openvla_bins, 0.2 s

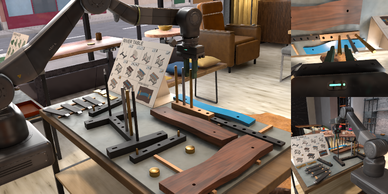R 183 -90 1195, 7 93 35, -61 -23 76, 29. Base. Camera 532, -8 -93 -35

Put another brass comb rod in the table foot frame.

128 128 128 128 128 128 1 128 128 128
